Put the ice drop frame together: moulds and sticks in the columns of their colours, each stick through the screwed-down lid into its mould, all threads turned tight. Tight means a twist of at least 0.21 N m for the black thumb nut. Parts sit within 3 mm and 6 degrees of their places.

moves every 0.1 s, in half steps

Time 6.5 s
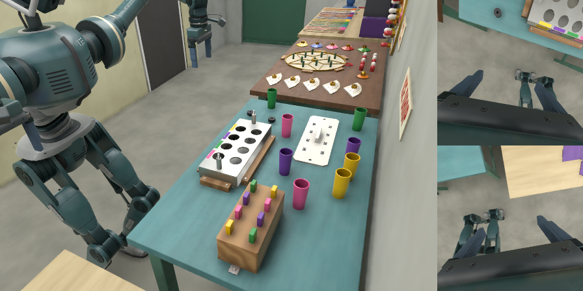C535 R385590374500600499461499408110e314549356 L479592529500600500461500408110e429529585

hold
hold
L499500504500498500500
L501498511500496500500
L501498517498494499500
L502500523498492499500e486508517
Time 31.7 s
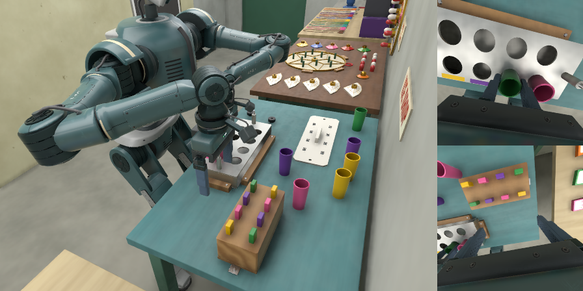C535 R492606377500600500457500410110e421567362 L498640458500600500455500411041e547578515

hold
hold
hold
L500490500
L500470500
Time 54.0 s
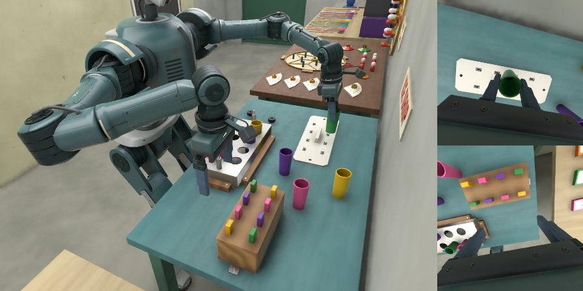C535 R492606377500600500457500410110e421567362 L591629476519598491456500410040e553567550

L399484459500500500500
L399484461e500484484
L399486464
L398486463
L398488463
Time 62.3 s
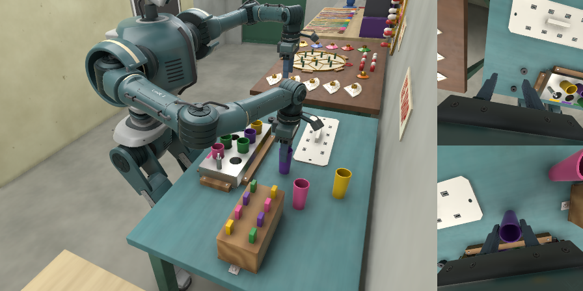C535 R545637434500600500456500410041e484580390 L562610530500600500456500410053e530563597

R478432520
R462426536
R447432550
R440444559
R434454565502500501500
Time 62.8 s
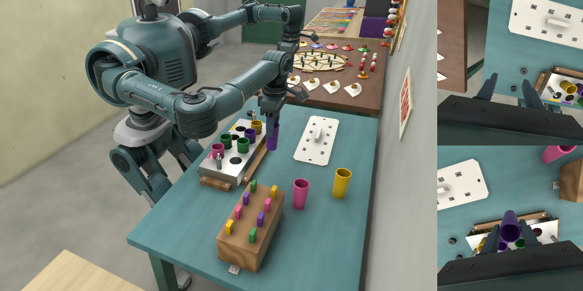C535 R533619444501600500456500410041e484572389 L562610530500600500456500410053e530563597

R432464565
R430472567
R426482571
R426496571
R433512564
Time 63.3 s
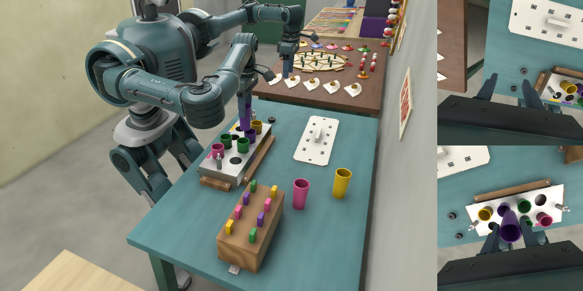C535 R514613463501600500456500410041e488569394 L562610530500600500456500410053e530563597

R449530548
R467538532
R486536514502500501500
R496526505
R501512498
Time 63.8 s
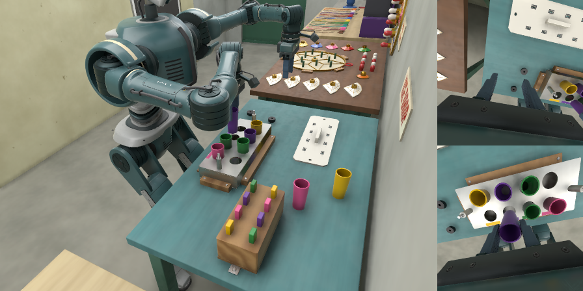C535 R506621471500600500456500410041e491574398 L562610530500600500456500410053e530563597

R501502498
hold
hold
hold
R503518503
R505540504
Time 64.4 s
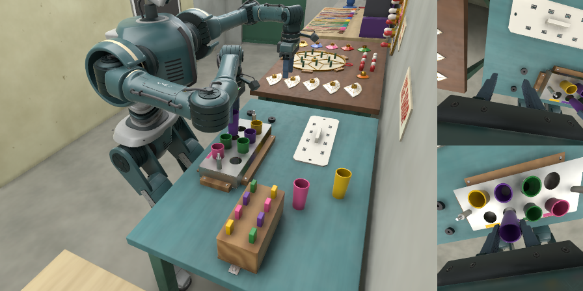C535 R506624471500600500456500410041e491575398 L562610530500600500456500410053e530563597

R503558503
R500568500
R500558500
R500538500
R500516500
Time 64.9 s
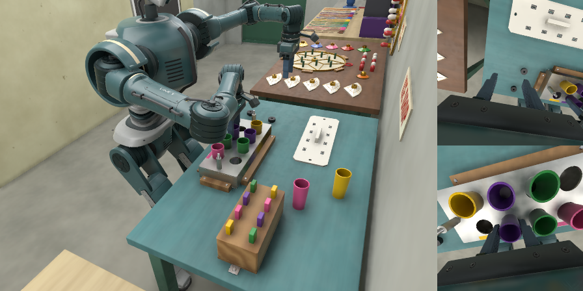C535 R507638471500600500456500410041e490583398 L562610530500600500457500410053e530563597

hold
R500500500
hold
R500500500500500500512
hold
hold
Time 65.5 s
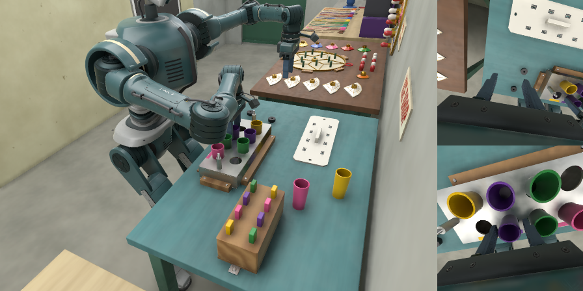C535 R507638471500600500456500410053e490583398 L562610530500600500456500410053e530563597

hold
R500496500
R500480500
R501464498
R505458491
R512462476
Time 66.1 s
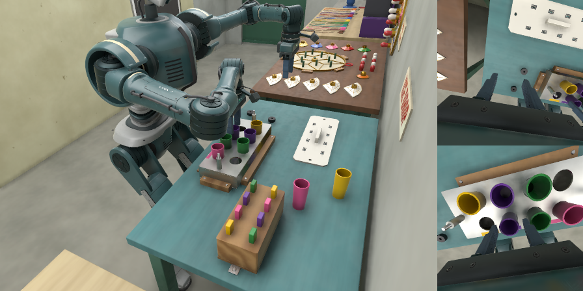C535 R507633471500600500456500410053e490579397 L562610530500600500456500410053e530563597

R528474448
R545482423
R551488409
R553490403
R553492403
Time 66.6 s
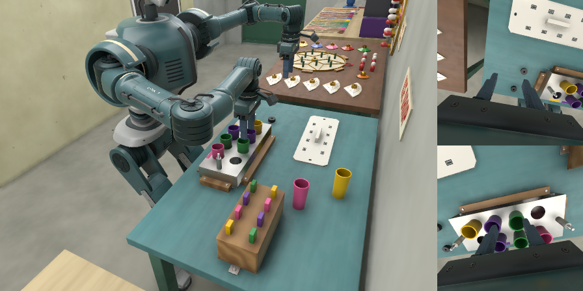C535 R518626450500600501456500410053e480575385 L562610530500600500456500410053e530563597

R553492403
R553494403
R554498402498500499500
R554498402
R553498403
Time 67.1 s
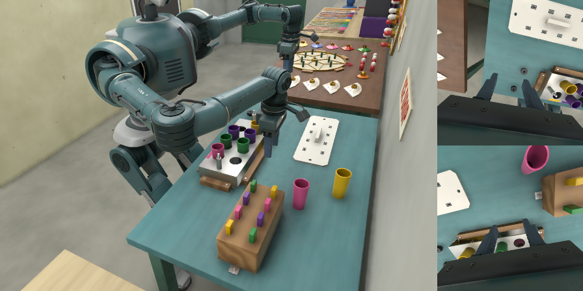C535 R533625423500600501456501410053e473574378 L562610530500600500457500410053e530563597

R554500402
R553504406
R548508415
R539512433
R523518457
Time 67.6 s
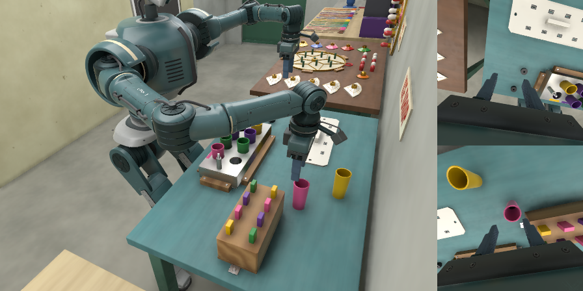C535 R546626399499600501456501410053e474573379 L562610530500600500457500410053e530563597

R510522482
R503514497498500499500
hold
R500500500
hold
hold
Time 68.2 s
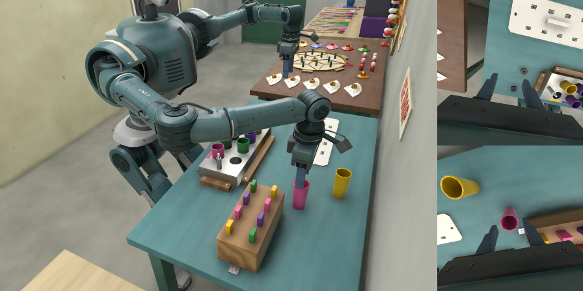C535 R548629396500600501456500410053e475575380 L562610530500600500456500410053e530563597

R502522501
R502544504
R500548503
R500540500
R500522500
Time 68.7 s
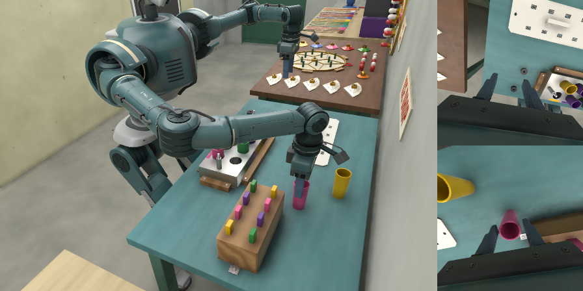C535 R548638397500600500456500410053e475579381 L562610530500600500456500410053e530563597

hold
R500500500
hold
R500500500500500500485
hold
hold
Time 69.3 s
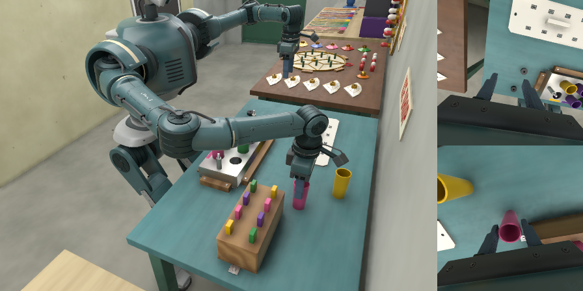C535 R548639397500600500456500410042e475579381 L562610530500600500456500410053e530563597

hold
R500498500
R499484502
R495470506500500500496
R475458523
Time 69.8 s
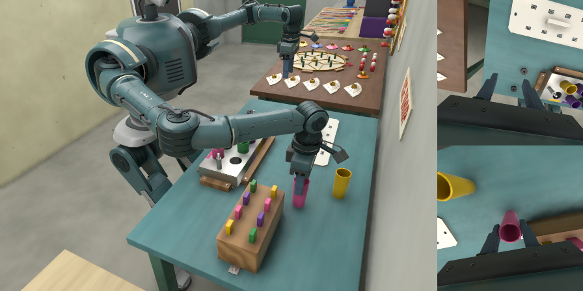C535 R547636397500600500456500410040e475578380 L562610530500600500456500410053e530563597

R455452543
R442454556
R434462562e473480480
R430468567
R429472568
